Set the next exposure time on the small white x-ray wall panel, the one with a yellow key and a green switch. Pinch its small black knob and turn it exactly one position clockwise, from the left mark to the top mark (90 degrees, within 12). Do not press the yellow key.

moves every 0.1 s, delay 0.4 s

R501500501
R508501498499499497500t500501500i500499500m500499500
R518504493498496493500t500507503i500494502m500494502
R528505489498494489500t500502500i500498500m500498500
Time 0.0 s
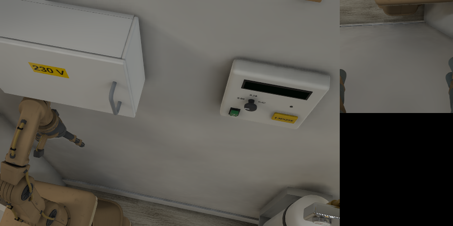C565 R420758348500600500402500520106t500437622i510562623m490562623e404732307

R536506488498492485500t500504499i500496499m500496499
R539506489498492483500
R540505491499492482500t500503499i500497499m500497499
R540503493500491482500t500503500i500496500m500496500
R539502495501491482500t500504500i500495500m500495500
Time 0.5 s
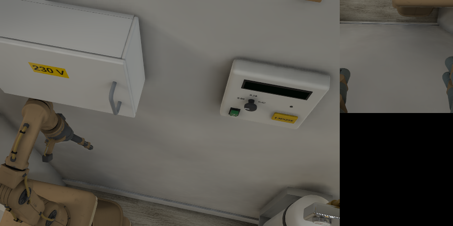C565 R429760344513599498402513514104t500440624i510559624m490559624e404732305

R539501497501492481500t500504500i500495500m500495500
R539500498501492481500t500503500i500495500m500495500
R538498498501493481500t500508500i500495500m500495500
R538497499501493481500t500503500i500495500m500495500
R538496499501493481500t500507500i500495500m500495500
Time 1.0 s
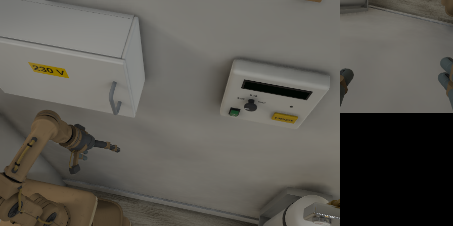C565 R451762339544590502410544498093t500446622i510553623m490553623e400732298

R537494499501493481500t500502500i500495500m500495500
R537493498500493481500t500507500i500495500m500495500
R537492497499493481500t500507500i500495500m500495500
R537492496498493481500t500509500i500495500m500495500
R537491495497493481500i500495500m500495500
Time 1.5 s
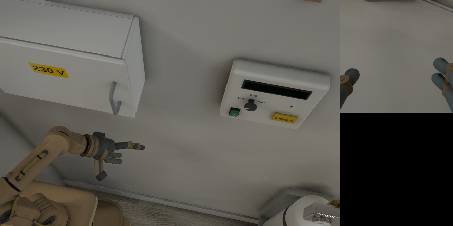C565 R472760338571570511432572488078t500453623i510545623m490545623e396733295

R537491495497493482500t500507500i500495500m500495500
R537491494496492482500i500495500m500495500
R537491494496491482500t500506500i500495500m500495500
R537492493496491483500i500495500m500495500
R537492491496490484500t500504500i500495500m500495500
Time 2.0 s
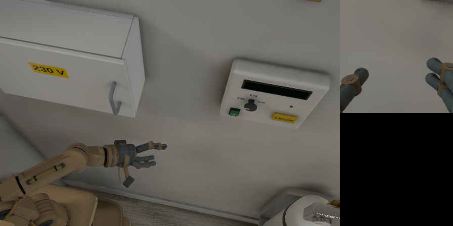C565 R492754336588542520462590478062t500463623i510538623m490538623e395732298

R537491490497490484500t500504500i500495500m500495500
R535492490499490485500i500495500m500495500
R534493490500489485500t500504499i500497500m500497500
R532494489500489485500t500511497i500492499m500492499
R529495488501490485500t500503499i500498500m500498500
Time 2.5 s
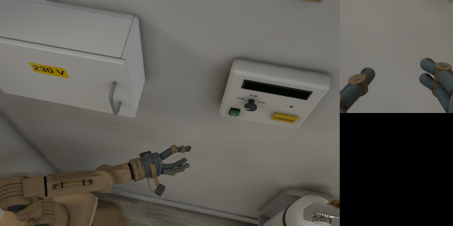C565 R512750332592516535496594467048t500469623i510532623m490532623e406732303

R524496488502490485500t500498500
R520498487503490485500t500495501
R516500487502490485500t500496501
R513502488502490485500
R508505489502490485500
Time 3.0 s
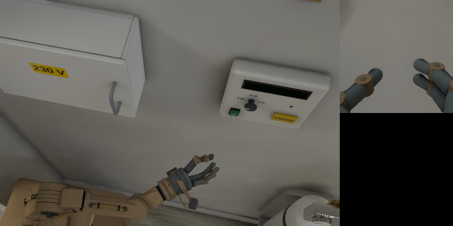C565 R528746326585491553528591470034t500477621i510525623m490525623e427737301

R503508489501491486500
R500508490500493488500
R498508493500494491500
R498506497500496494500
hold
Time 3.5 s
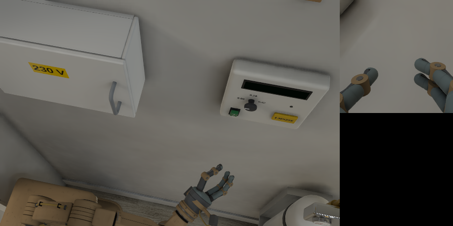C565 R535746319567468567557580481039t500472622i510526623m490526623e445752293

hold
R500500501
hold
hold
R500500502
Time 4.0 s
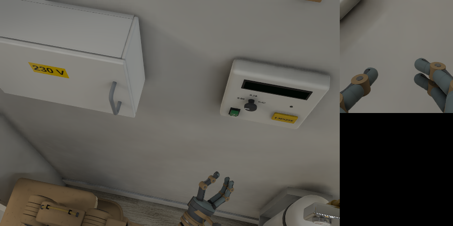C565 R534749316557460572568572486039t500472622i510526623m490526623e451761289

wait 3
R500499501
R500496501e500497500
R500492501e501492500
R500487502e501487500
R500483502e500483500
R500480501e500481500
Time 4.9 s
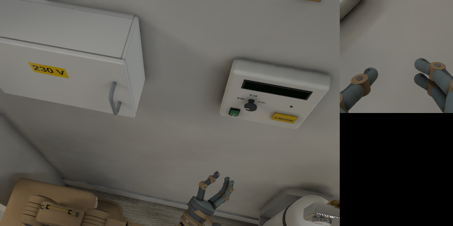C565 R534749316558460572568572486039t500472622i510526623m490526623e451761289

R500477501e500480500
R500477501e500480500
R500480502e500481500
R500482502e500481500
R500481501e500481500
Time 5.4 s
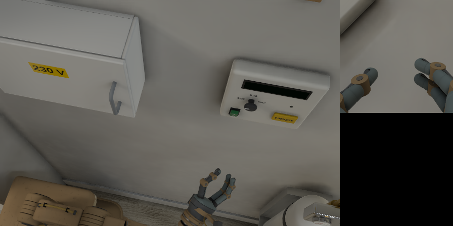C565 R534741316558461572568572486039t500472622i510526623m490526623e451754289

R500481501e500481500
R500481501e500481500
R500481502e500481500
R500482502e500481500
R500482501e500481500
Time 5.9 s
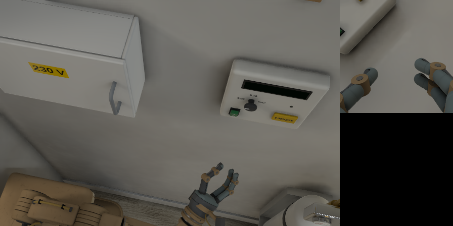C565 R534729316558461572568572486039t500472622i510526623m490526623e451743289

R500480501e500481500
R500481501e500481500
R500481502e500481500
R500481502e500481500
R500481501e500481500
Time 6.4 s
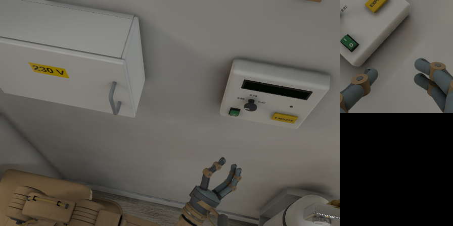C565 R534719316558461572568572486039t500472622i510526623m490526623e451732289

R500481501e500481500
R500482501e500481500
R500481502e500480500
R500479502e500479500
R499479501e500479500
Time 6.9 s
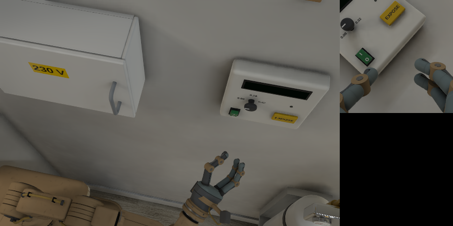C565 R534708316558461572568572486039t500472622i510526623m490526623e451722289

R499480501e500480500
R500481502e500482500
R500482502e501483500
R500483502e501483500
R500483501e501482500
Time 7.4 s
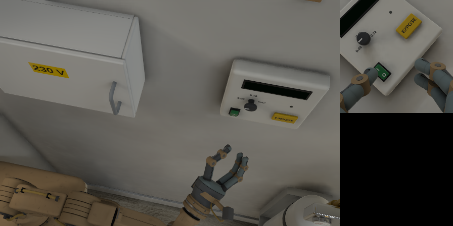C565 R534697316558461572568572486039t500472622i510526623m490526623e451711289

R500482501e501481500
R500481501e500481500
R500482502e500482500
R500486502e501483500
R500491502e501486500
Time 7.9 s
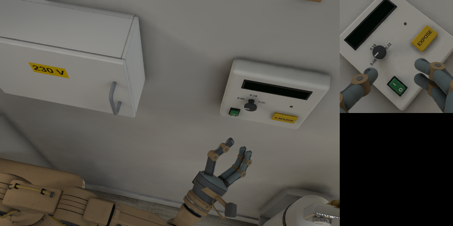C565 R534687316558460572568572486039t500472622i510526623m490526623e451701289

R500495501e501493500
hold
hold
hold
hold
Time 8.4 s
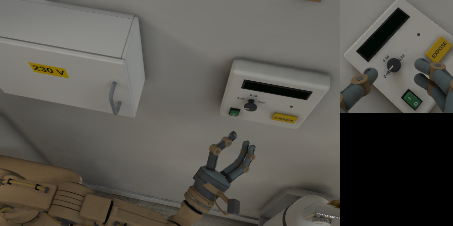C565 R534679316558461572568572485039t500472622i510526623m490526623e451691289

R503497513
R506495524499499499500
R508495530t500504500i500497500m500497500
R509495530499499499500t500502500i500498500m500498500
R507496525t500504500i500497500m500497500
R505496519t500509498i500493499m500493499
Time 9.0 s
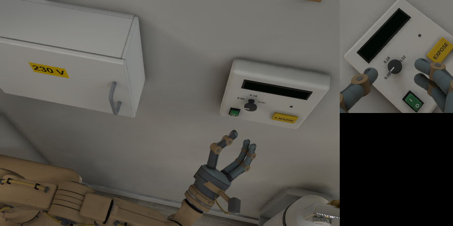C565 R535678318558460572568572486039t500472622i510526623m490526623e451691290

R504497513t500502500i500499500m500499500
R503498509t500506498i500495499m500495499
R501500505t500497501i500501501m500501501
R500500503
hold
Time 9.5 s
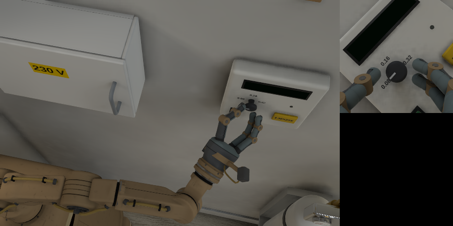C565 R539676331556461573569571486031t500477622i510523623m490523623e454695296

Rt500502500i500497500m500497500
Rt500509500i500491500m500491500
Rt500504499i500498499m500498499
Rt500510497i500491498m500491498
Rt500517492i500487494m500487494
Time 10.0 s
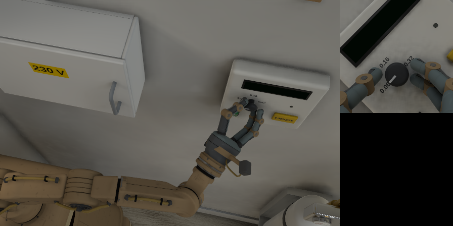C565 R540675333556461573569571486030t500477622i510522623m490521623e455696297

Rt500523488i500482492m500482492
Rt500522489m500485493
Rt500522489i500483493m500484494
hold
hold
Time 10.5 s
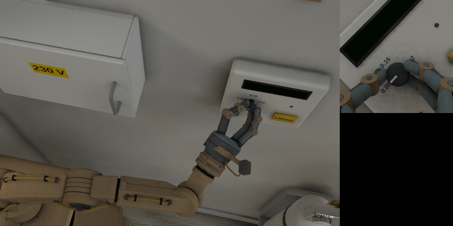C565 R540675334556460573569571486015t500484621i510514622m490513622e455696297

R500501501501500508500
R500500501503500516500
R500500501503500519500
R500500501503500520500
R500500501504500520500
R500500501504500519500
R500500501503500519500
R500500501503500520500
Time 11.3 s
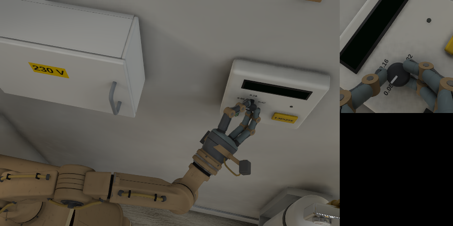C565 R539675334562469572555583489014t500485621i510514622m490513622e451689298

R500500501503500519500
R500500501503500519500
R500500501504500520500
R500500501503500518500
R500501501502500511500
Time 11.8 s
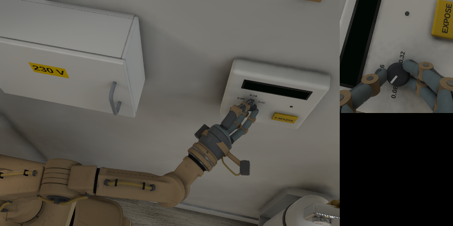C565 R540675333570488570521598496014t500485621i510513622m490512622e447682298

hold
hold
R500500501500500500500
hold
hold
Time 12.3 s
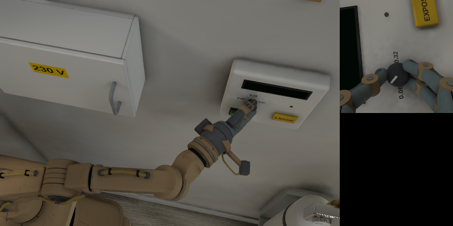C565 R540674333571505570490599503014t500485621i510513622m490512622e447683298

hold
Rt500519492i500486495m500486494
Rt500508497i500494498m500494498
Rt500499500i500500499m500501500
Rt500499500i500501500
Rt500499500i500501500m500501500
Rt500498500i500502500m500502500
Rt500496500i500505500m500505500
Rt500492500i500508500m500510499
Rt500494501m500509500
Rt500497501i500504501m500505501
Rm500502501
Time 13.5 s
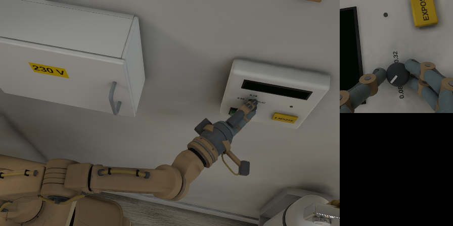C565 R540674333572505570490599503019t500482621i510516622m490515623e447683298

R500501502498500494500
R499502502496500486500
R499502501496500482500
R500502501496500481500
R501502501496500480500
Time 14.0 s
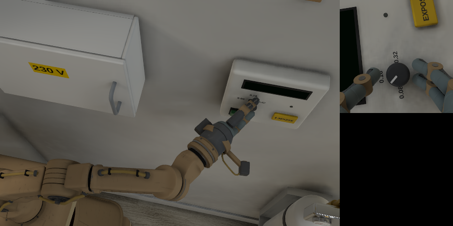C565 R540674333572505570490599503034t500476622i510524623m490524623e447683298

R501501502496500480500
R501501502496500481500
R500502502496500481500t500501500i500499500m500498500
R500501501496500481500t500503499i500497499m500497499
R501501501496500481500t500507499i500494499m500494499
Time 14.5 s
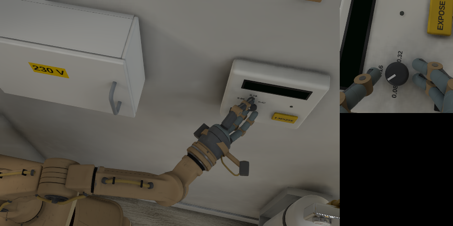C565 R539675333570487570522598496034t500476622i510524623m490524623e446682298

R500501502497500487500t500500501i500499500m500499500
Rt500498501
hold
R500500501t500502500i500499500m500499500
Rt500509500i500493500m500493500
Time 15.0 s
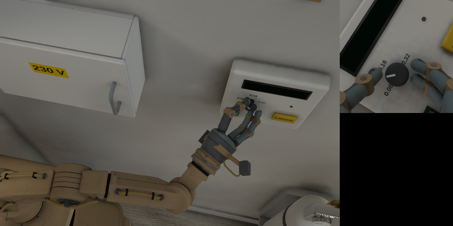C565 R540675333562469572555583488028t500479621i510521623m490521623e451689298

Rt500506500i500497500m500497500
Rt500509497i500493498m500493498
Rt500516492i500488495m500488495
Rt500524487i500482492m500482492
Ri500485494m500484494
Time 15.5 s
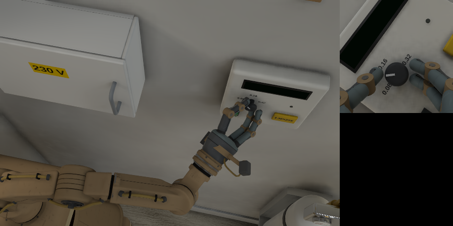C565 R540675333561467572558580488025t500480622i510520623m490520623e452690297

Rt500523489i500484494m500483494
Rt500522489m500484494
hold
Rm500484493
hold
R500501501501500505500
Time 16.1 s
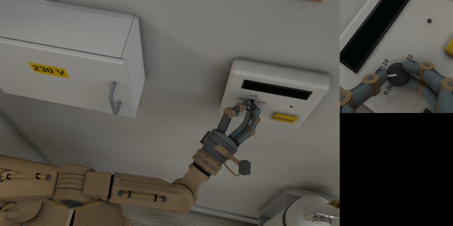C565 R539675333561467572558580488014t500485621i510514621m490514622e452690298

R500501501502500511500
R500501501502500515500
R500500501503500517500
R500500501503500519500
R500500501503500519500
R500500501503500519500
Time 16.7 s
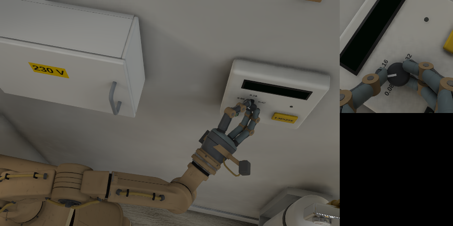C565 R539675333563470571552585490014t500485621i510513622m490514622e451688298

R500501501503500519500
R500501501503500519500
R500500501504500519500
R500501501503500517500
R500501501502500513500
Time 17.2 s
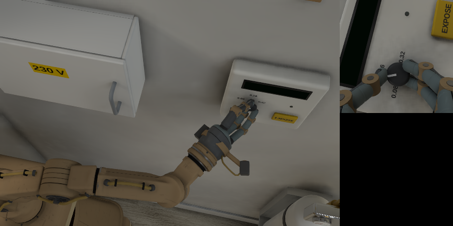C565 R539675333570486570524597495014t500485621i510513622m490514622e447682298

R500501501501500508500
hold
hold
R500500501500500500500
hold
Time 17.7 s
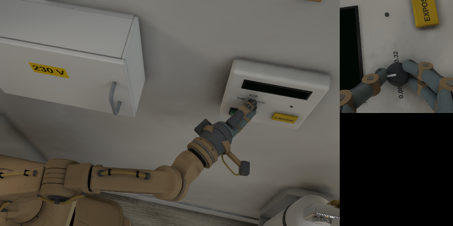C565 R540674333571505570490599503014t500485621i510513622m490513622e447683298

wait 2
Rt500520490
Rt500510496i500492497m500492497
R499501501t500499500i500500501m500500501
R499502501499500500500i500501500m500501500
Rt500499500i500502500m500502500
Rt500499499i500502499m500502499
Rt500498500i500504500m500503500
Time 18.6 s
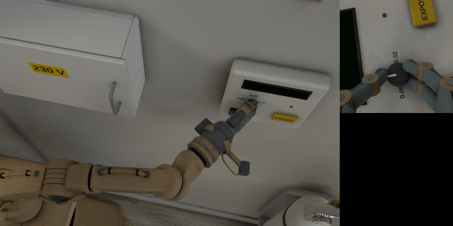C565 R540674333571507570487599504015t500484621i510514622m490514622e448684298

Rt500491500i500510500m500511500
Rt500483500i500516501m500516500
Rt500482501i500518501m500518501
Rt500489501
Rm500507500
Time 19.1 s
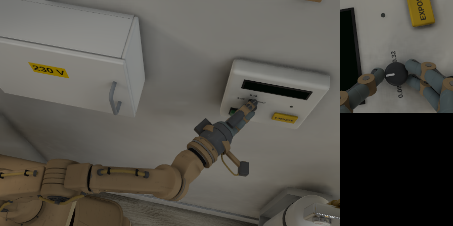C565 R539675333571507570487599503023t500480621i510517622m490517622e447683298

Rt500499500
hold
hold
hold
hold
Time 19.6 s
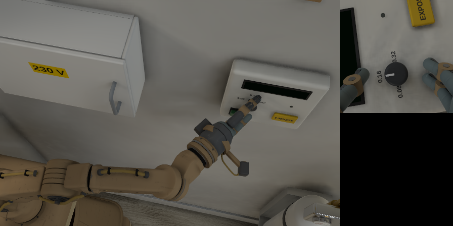C565 R539675333571507570487599503059t500463622i510536623m490536623e447683298

R499500501
hold
R498500500
R498500499
R495499496
R491499493
R485498487
R479498480
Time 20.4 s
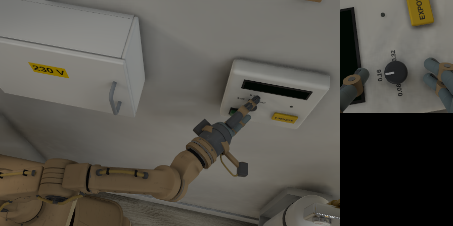C565 R539675333571507570487599503059t500463622i510536623m490536623e446682298

R475498477
R475497476
R478498480
R484499485
R491499492
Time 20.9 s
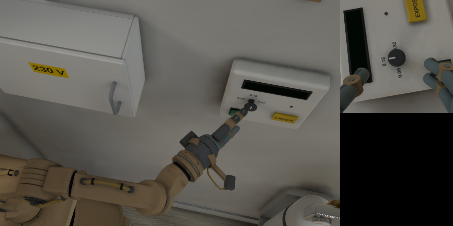C565 R531674325572507569487599503059t500463622i510536623m490537623e439675296

R497500498
hold
hold
hold
hold
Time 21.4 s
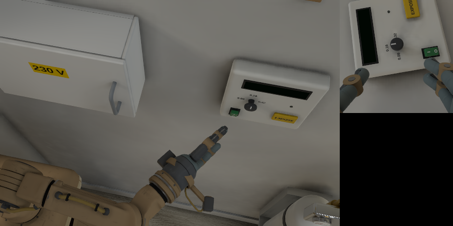C565 R522673316572507569488599503059t500463622i510536623m490537623e430669293

R500500501
hold
hold
hold
hold
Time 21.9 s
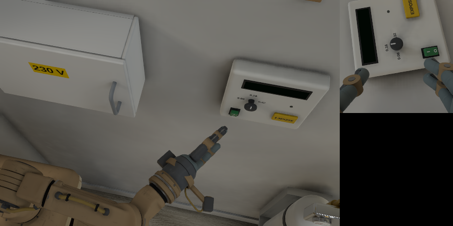C565 R522673316571507570487599503059t500463622i510536623m490537623e430669293

hold
hold
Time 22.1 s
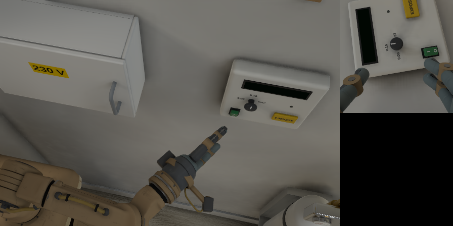C565 R522673316571507570487599503059t500463622i510536623m490537623e430669293

hold
hold
hold
hold
hold
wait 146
done
